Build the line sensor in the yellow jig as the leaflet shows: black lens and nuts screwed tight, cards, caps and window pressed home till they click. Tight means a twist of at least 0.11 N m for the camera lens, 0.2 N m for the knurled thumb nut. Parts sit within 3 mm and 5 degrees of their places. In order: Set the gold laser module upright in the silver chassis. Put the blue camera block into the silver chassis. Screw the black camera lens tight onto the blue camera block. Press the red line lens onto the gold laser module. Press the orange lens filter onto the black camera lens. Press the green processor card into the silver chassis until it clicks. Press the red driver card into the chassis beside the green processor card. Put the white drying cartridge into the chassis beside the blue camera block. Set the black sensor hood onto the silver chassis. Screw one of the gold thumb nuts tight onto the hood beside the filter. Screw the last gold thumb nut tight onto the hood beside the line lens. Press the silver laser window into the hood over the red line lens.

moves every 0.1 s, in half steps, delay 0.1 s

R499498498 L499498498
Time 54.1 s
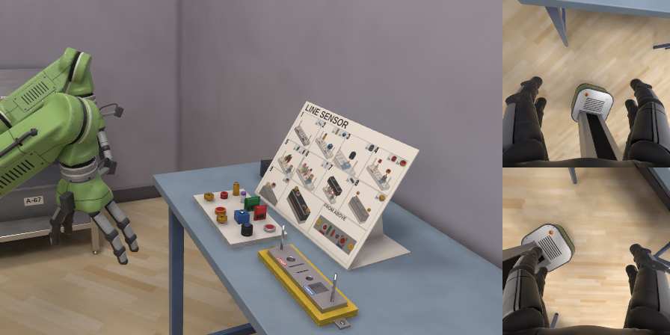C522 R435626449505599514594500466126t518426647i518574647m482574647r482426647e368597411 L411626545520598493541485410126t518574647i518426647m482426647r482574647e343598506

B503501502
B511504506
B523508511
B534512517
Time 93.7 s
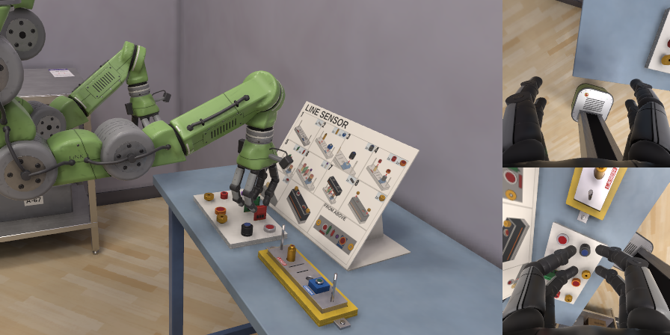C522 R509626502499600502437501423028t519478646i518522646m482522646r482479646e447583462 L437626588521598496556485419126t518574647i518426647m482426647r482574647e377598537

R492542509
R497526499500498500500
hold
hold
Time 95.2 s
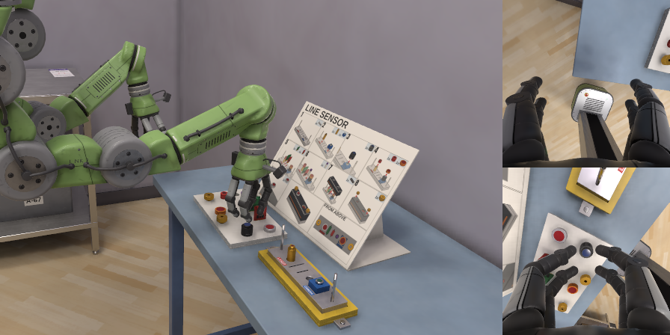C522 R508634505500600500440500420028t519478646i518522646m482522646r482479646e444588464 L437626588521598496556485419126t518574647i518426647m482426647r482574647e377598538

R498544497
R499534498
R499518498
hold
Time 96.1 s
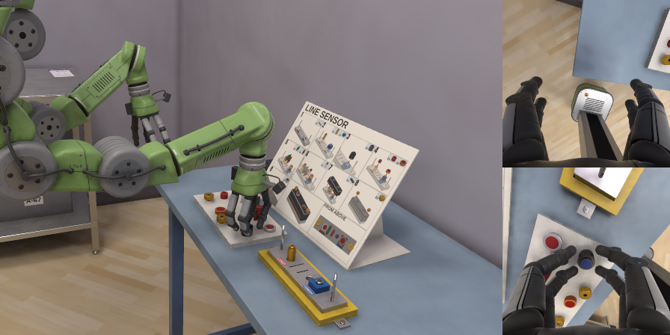C522 R508643504500600500440500420028t519478646i518522646m482522646r482479646e444592463 L437626588521598496556485419126t518574647i518426647m482426647r482574647e377598538

hold
Rt500505500i500495500m500496500r500505500
hold
Rt500505500i500495500m500496500r500505500
Rt500505500i500495500m500496500r500505500
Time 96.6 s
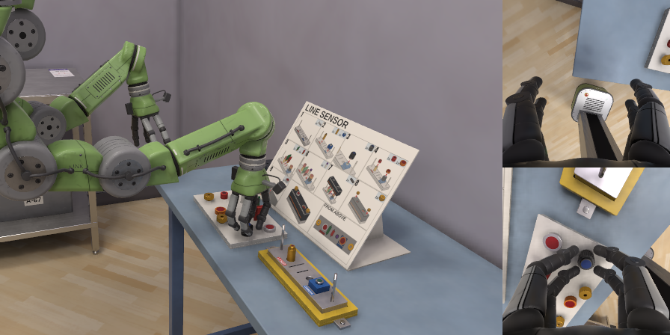C522 R508643504500600500440500420020t519483646i518518647m482519646r482482647e444592463 L437626588521598496556485419126t518574647i518426647m482426647r482574647e377598538

Rt500505500i500495500m500496500r500505500
Rt500505500i500495500m500496500r500505500
Rt500505500i500495500m500495500r500505500
Rt500505500i500495500m500495500r500505500
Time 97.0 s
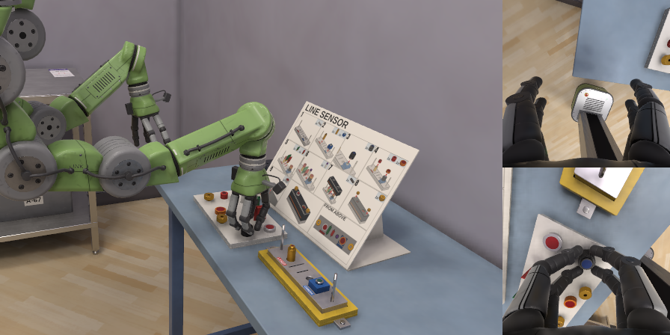C522 R508643504500600500440500420008t519489646i518512647m482514646r482488647e444592463 L437626588521598496556485419126t518574647i518426647m482426647r482574647e377598538

Rt500505500i500495500m500495500r500505500
Rt500505500i500495500m500495500r500501500
Rt500501499i500498499m500498499r500502499
Rt500509495i500486493m500486493r500515493
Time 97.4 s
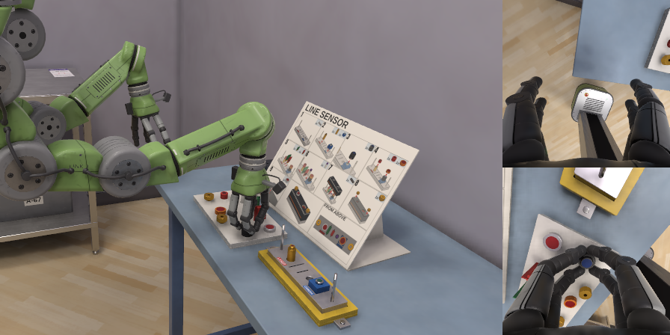C522 R508643504500600500440500420000t519493647i518509647m482511647r482490647e444592463 L437626588521598496556485419126t518574647i518426647m482426647r482574647e377598538

Rt500519490i500472484m500472485r500529484
Rt500525485i500465477m500466478r500535477
R497492499t499523486i500467478m500470480r500532479
R497480499m500470481
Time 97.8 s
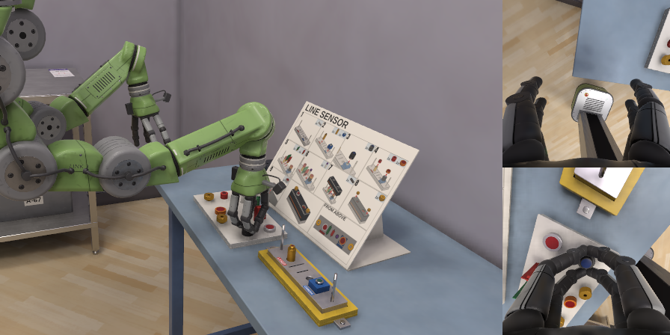C522 R508643504500600500440500420000t520496645i518506646m482505644r482495645e444593463 L437626588521598496556485419126t518574647i518426647m482426647r482574647e377598538

R498472497
R498470497
R499478498
hold
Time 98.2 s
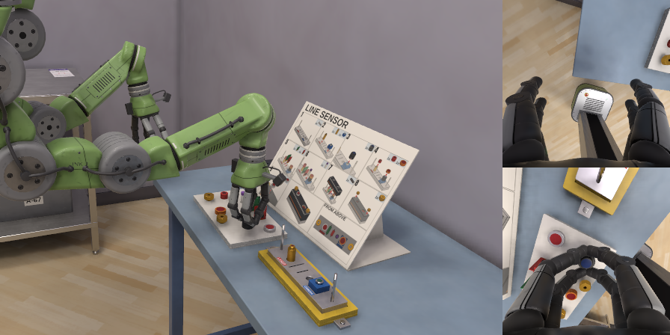C522 R508638504500600500440500420000t519497645i518506646m482505644r482495645e444590463 L437626588521598496556485419126t518574647i518426647m482426647r482574647e377598538

R499496498
hold
hold
hold
R499484491
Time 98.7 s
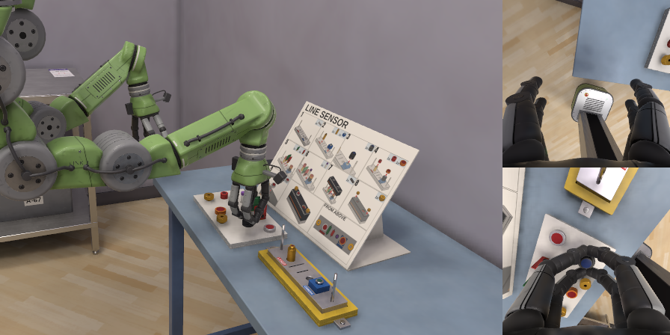C522 R508637504500600500440500420000t519497645i518506646m482505644r482495645e444589463 L437626588521598496556485419126t518574647i518426647m482426647r482574647e377598538

R503468482
R511464452
R519468422500498500500
R526478404
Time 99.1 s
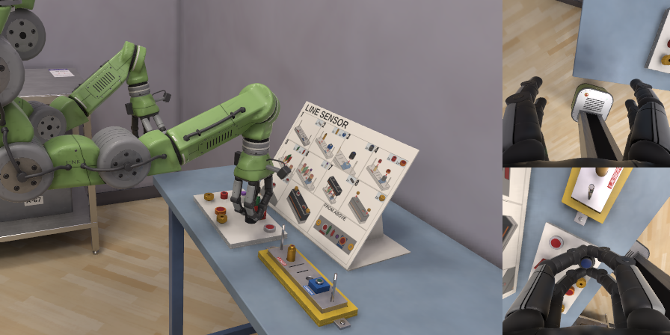C522 R510631497500600500440500420000t519497645i518506646m482505644r482495645e445587461 L437626588521598496556485419126t518574647i518426647m482426647r482574647e377598538

R528488401500498500500
R538494402
R549494405498498501500
R558492409498496501500
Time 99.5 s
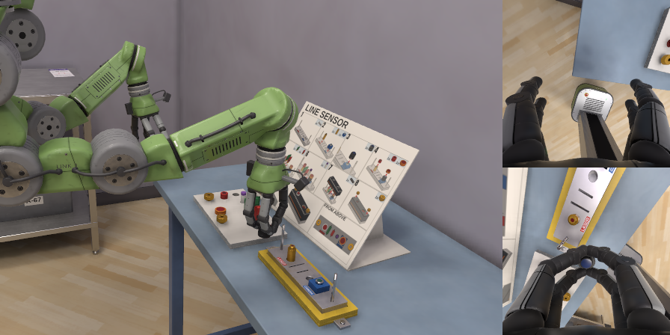C522 R518629476500600501441500419000t519497645i518506646m482505644r482495645e446585452 L437626587521598496556485419126t518574647i518426647m482426647r482574647e377598538

R565494416
R570494425499498498500
R573498430
R569508439499498498500
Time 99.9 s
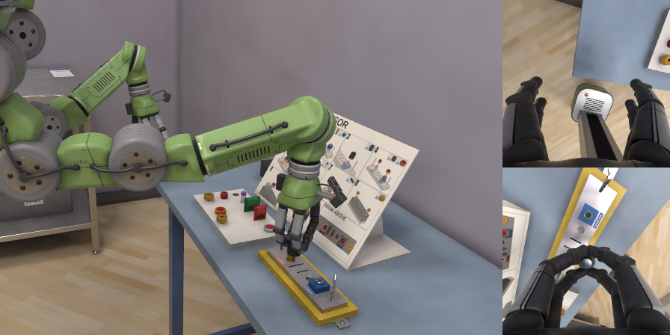C522 R533628459499600500443499418000t519497645i518506646m482505644r482495645e457580446 L437626588521598496556485419126t518574647i518426647m482426647r482574647e377598538

R557518451
R534528471
R512532489500500496500
R499520498
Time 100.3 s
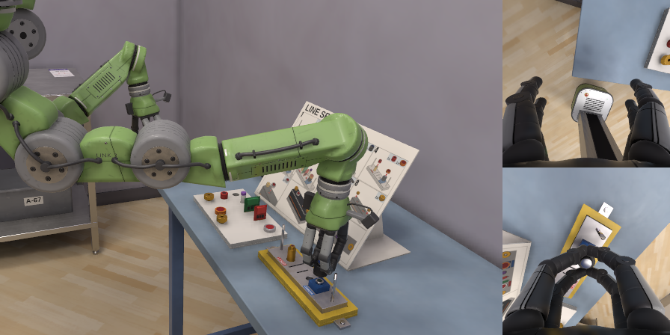C522 R543633450498600500444499417000t519497645i518506646m482505644r482495645e467577442 L437626587521598497556485419126t518574647i518426647m482426647r482574647e377598537

R497506502
hold
hold
hold
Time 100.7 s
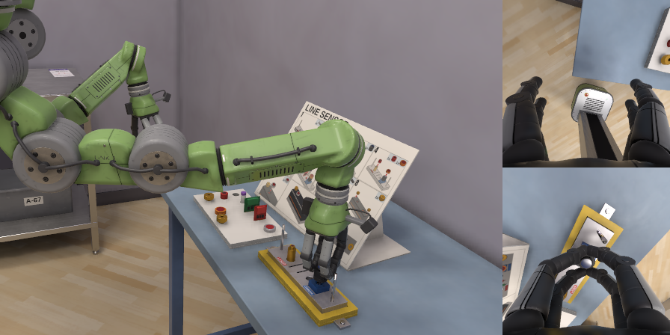C522 R543635450500600500444500417000t519497645i518506646m482505644r482495645e467579442 L437626588521598496556485419126t518574647i518426647m482426647r482574647e377598537

hold
hold
R496498500
hold
hold
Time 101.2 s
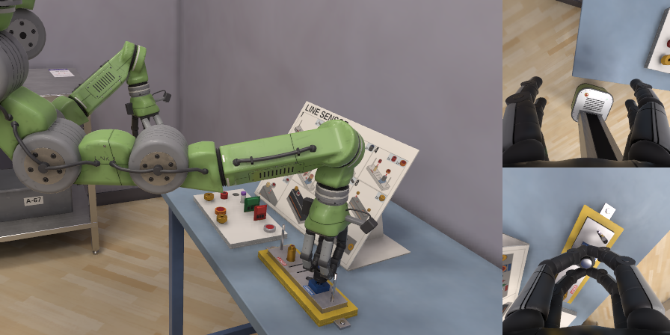C522 R543635450500600500444500417000t519497645i518506646m482505644r482495645e466579442 L437626587521598496556485419126t518574647i518426647m482426647r482574647e377598537

hold
R497502502
R495504503
R497506502
R498508501
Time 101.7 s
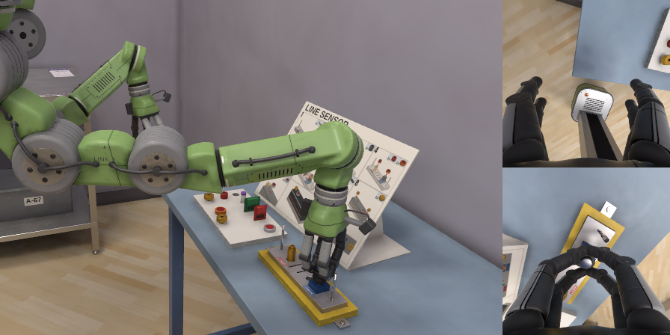C522 R543636451500600500444500417000t519497645i518506646m482505644r482495645e466579442 L437626587521598496556485419126t518574647i518426647m482426647r482574647e377598537

R497506499
hold
hold
hold
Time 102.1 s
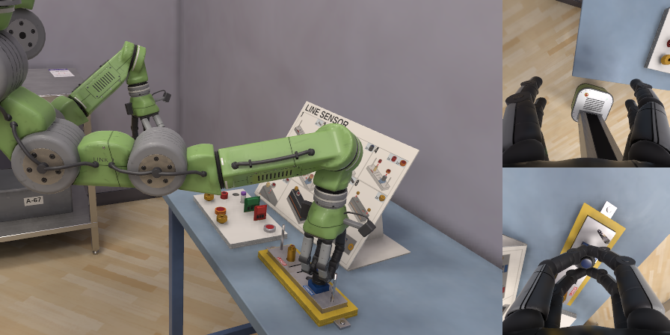C522 R543637451500600499444500417000t519497645i518506646m482505645r482495645e466580442 L437626587521598496556485419126t518574647i518426647m482426647r482574647e377598537

hold
R498502501500544500500
R498502501500590500500
R498502501502608499500
R498502501502608499500
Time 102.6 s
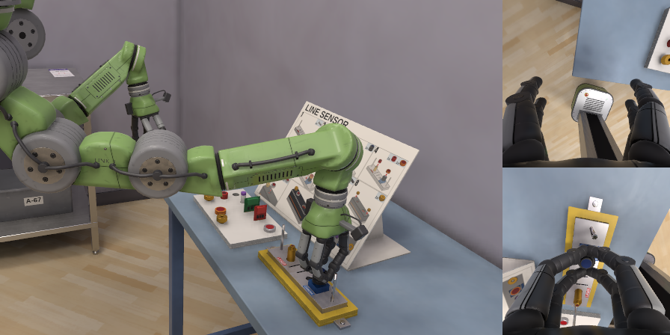C522 R543637451500600499415500447000t519497645i518506646m482505645r482495645e466581442 L437626587521598496556485419126t518574647i518426647m482426647r482574647e377598538

R496502500501610502500
R496502500501610502500
R497502502500610500500
R497502502500610500500
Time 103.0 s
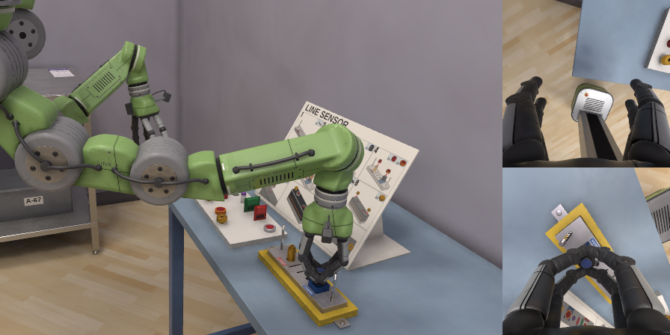C522 R543637451500600500403500525000t519497645i518506646m482505645r482495645e467584442 L437626587521598496556485419126t518574647i518426647m482426647r482574647e377598538

R496502500502610499500
R496502500502610499500
R497502502501610502500
R498502501501610502500
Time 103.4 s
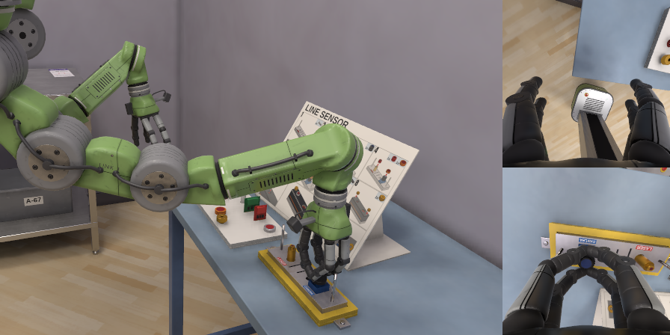C522 R543637451500600500452500588000t519497645i518506646m482505645r482495645e467587442 L437626587521598496556485419126t518574647i518426647m482426647r482574647e377598537

R497502502500610500500
R496502500500608500500
R496502500502610499500
R497502499502610499500
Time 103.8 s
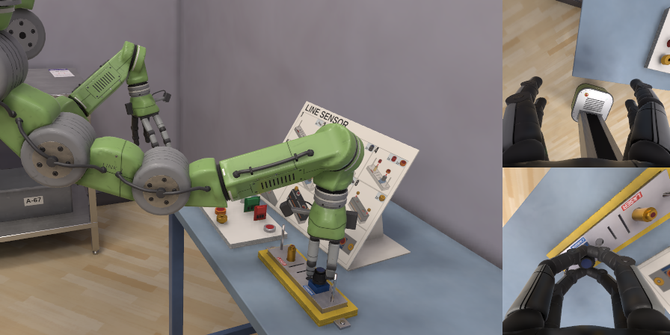C522 R543637451500600500530500595000t519497645i518506646m482505645r482495645e468589443 L437626587521598496556485419126t518574647i518426647m482426647r482574647e377598538

R498502501500610500500
R497502502501610502500
R497502502500610500500
R497502499500610500500
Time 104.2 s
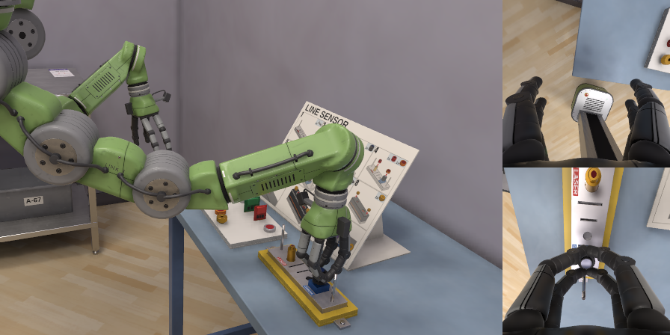C522 R543637451500600500590500544000t519497645i518506646m482505645r482495645e468591442 L437626587521598496556485419126t518574647i518426647m482426647r482574647e377598538

R497502499500610500500
R497502502502602499500
R497502502502564499500
R497502499500524500500
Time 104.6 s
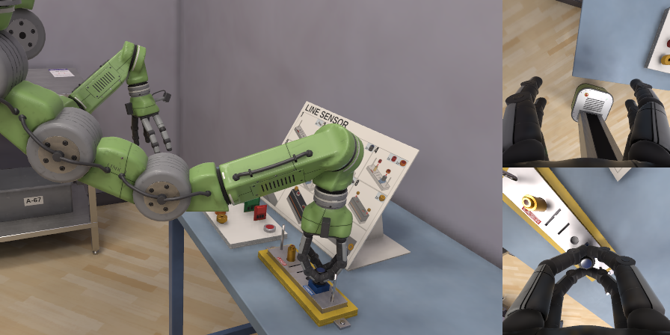C522 R543637451501600500596500471000t519497645i518506646m482505645r482495645e468592443 L437626587521598496556485419126t518574647i518426647m482426647r482574647e377598538

hold
hold
hold
R497502502t499518489i500471482m500474484r500528483
Rt499506495i500486491m500488493r500513492
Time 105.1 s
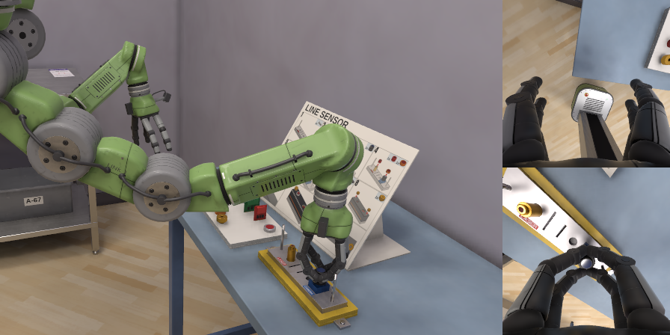C522 R543637451500600500594500466000t519497645i518506646m482505645r482495645e468592442 L437626587521598496556485419126t518574647i518426647m482426647r482574647e377598538

Rt499491500i500504499m500506500r500494500
Rt499486501i500512501m500512502r500487501
Rt499487502i500513502m500513503r500486502
Ri500513503m500513504r500486503
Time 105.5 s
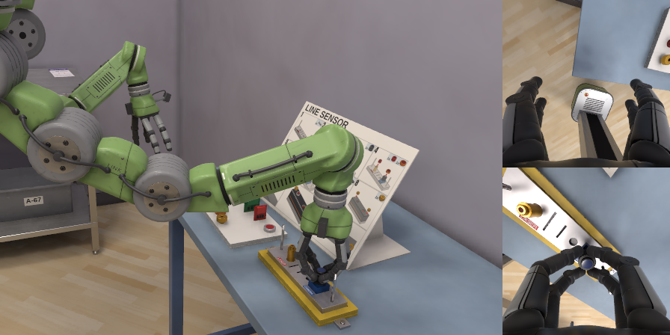C522 R543637451500600500594500466010t519486646i518511645m482510644r482488645e468592443 L437626587521598496556485419126t518574647i518426647m482426647r482574647e377598538

Rm500508502r500495501
Ri500501500m500501500r500501500
R497490499i500498499
R497476499t500501500m500498499
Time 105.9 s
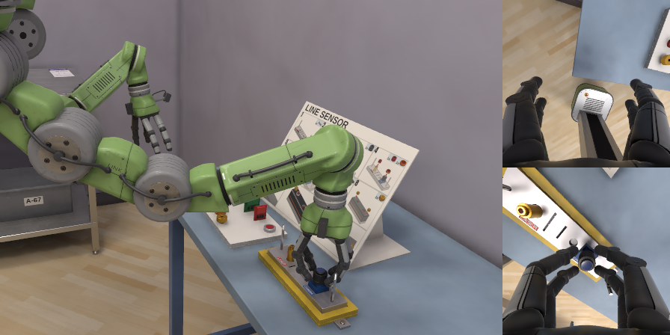C522 R543637451500600500594500466023t518481646i518520647m482520647r482481647e468592443 L437626588521598496556485419126t518574647i518426647m482426647r482574647e377598537

R497468499500476500500
R497466499500430500500i500499500
R497474499500398500500
R497486499500388500500
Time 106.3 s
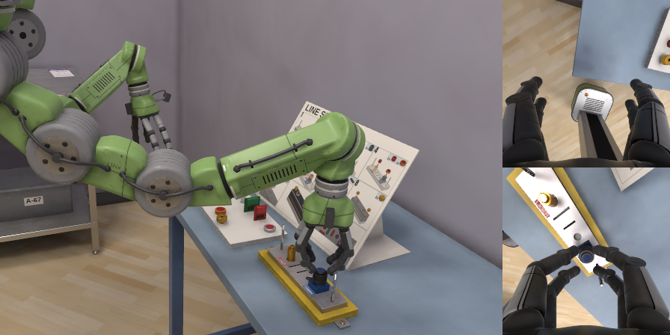C522 R543631451501600500600499500020t518482646i518518646m482518646r482482647e469590443 L437626588521598496556485419126t518574647i518426647m482426647r482574647e377598537

R498496497498386501500
R499498498498384501500
R497498499501386502500
R496498500501386502500
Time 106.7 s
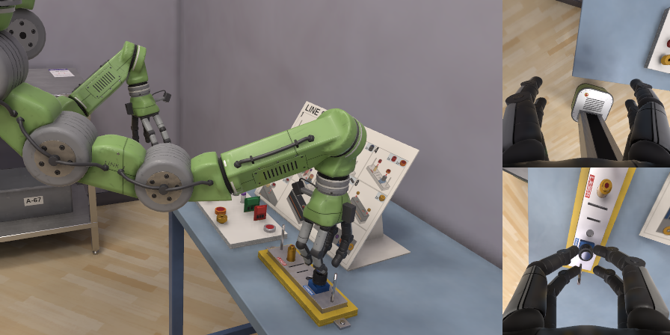C522 R543630451500600500558500582020t518482646i518518646m482518646r482482647e469587443 L437626587521598496556485419126t518574647i518426647m482426647r482574647e377598537

R497498499500386500500
R497500499500386500500
R497498499500386500500
R497498499500384500500
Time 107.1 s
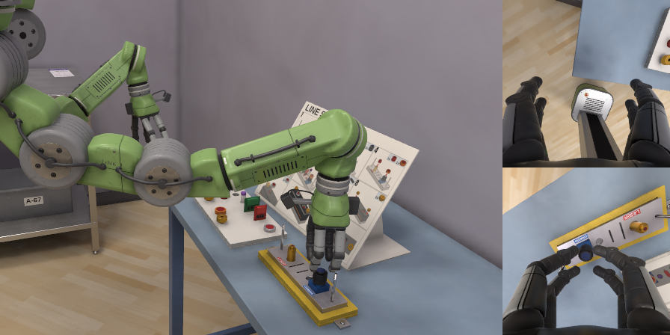C522 R543630451499600500487500599020t518482646i518518646m482518646r482482647e468585442 L437626588521598496556485419126t518574647i518426647m482426647r482574647e377598537

R497498499500386500500
R497498499500386500500
R498498501500386500500
R497498499499386498500
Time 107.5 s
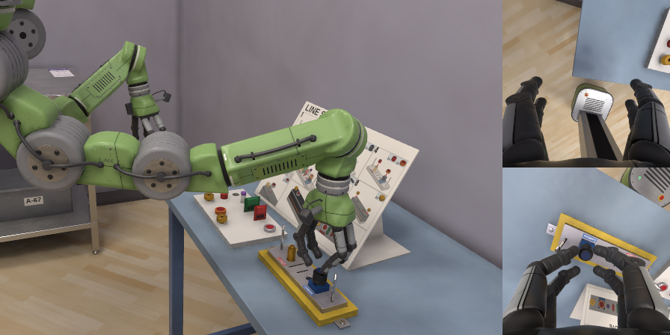C522 R543630451499600500416499554020t518482646i518518646m482518646r482482647e468582442 L437626587521598496556485419126t518574647i518426647m482426647r482574647e377598537

R497498499502386499500
R496498500500386500500
R497498499500386500500
R497500499500386500500
